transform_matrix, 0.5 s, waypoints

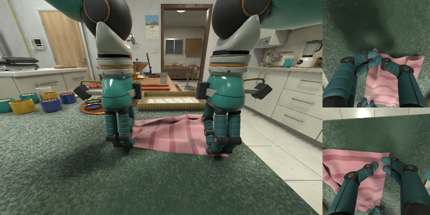R 391 -115 18, 1 0 -100, -100 -1 -1, 7, tips 0 -4 145, 12 20 146, -12 22 147. L 401 80 14, 0 -1 -100, 100 0 0, 0, tips 0 5 139, 12 -5 141, -12 -4 142. Base. Head 0 22. Camera 190 0 181, 93 0 -37, 0 -100 0
right matrix: 0.006 -1.000 0.006 0.391 -1.000 -0.006 -0.003 -0.115 0.003 -0.006 -1.000 0.018; gripper: 0.007; thumb: 0.000 -0.004 0.145; index: 0.012 0.020 0.146; middle: -0.012 0.022 0.147
left matrix: 0.002 1.000 0.000 0.401 1.000 -0.002 -0.010 0.080 -0.010 0.000 -1.000 0.014; gripper: 0.000; thumb: 0.000 0.005 0.139; index: 0.012 -0.005 0.141; middle: -0.012 -0.004 0.142
base: 0.000 0.000 0.000
head: -0.002 0.385

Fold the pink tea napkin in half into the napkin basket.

right matrix: 0.003 -1.000 0.017 0.393 -1.000 -0.003 -0.006 -0.115 0.006 -0.017 -1.000 0.015; gripper: 0.000; thumb: 0.000 -0.001 0.145; index: 0.012 0.011 0.146; middle: -0.012 0.012 0.146
left matrix: 0.002 1.000 0.000 0.401 1.000 -0.002 -0.010 0.080 -0.010 0.000 -1.000 0.013; thumb: 0.000 -0.014 0.128; index: 0.012 0.011 0.135; middle: -0.012 0.015 0.134
head: 0.000 0.383
